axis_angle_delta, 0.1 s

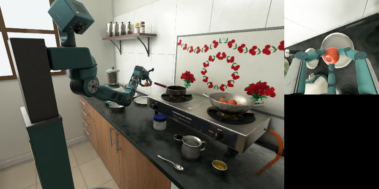R 727 241 194, 54 21 -81, -63 -54 -56, 40, tips 0 -28 152, 25 15 152, -25 14 152. Base. Camera -181 -695 503, 64 71 -30, 74 -67 0

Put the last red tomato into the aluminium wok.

position: -0.6 -3.5 4.4; rotation: -0.30 -0.03 -0.95 3.7; gripper: 2.5; thumb: 0.0 0.9 -0.3; index: -1.2 -0.7 -0.5; middle: 1.3 -0.7 -0.5
base: 0.0 0.0 0.0
